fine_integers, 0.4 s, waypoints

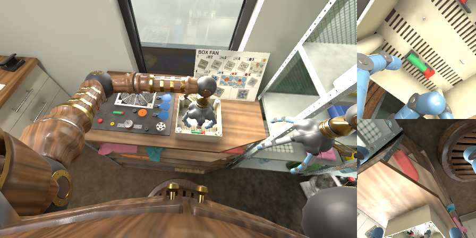R 366 -420 212, 9 15 -99, -25 96 12, 195, tips 0 -110 179, 109 0 179, 0 109 179, -109 0 179. L 481 -66 92, -10 0 -99, 99 0 -10, 96, tips 0 142 158, 47 0 179, 0 26 114, -47 0 179. Base. Head 6 60. Camera 101 3 819, 49 5 -87, 10 -100 0
36585,-41996,21193,-3806,30057,2061,19540,0,-10961,17892,10943,1,17897,5,10946,17896,-10940,3,17898,48126,-6554,9187,-21652,-21752,1155,9611,0,14176,15777,4674,-2,17905,-1,2605,11384,-4718,-7,17857,0,0,0,980,10500

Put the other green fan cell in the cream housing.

36596,-41976,21216,-3670,30082,2081,19540,0,-10955,17894,10935,1,17901,5,10935,17900,-10935,3,17900,49673,2963,12904,-21632,-21702,1055,9618,0,14276,15800,4616,-1,17931,-1,2611,11357,-4714,-7,17766,8,-30,-5,957,10504
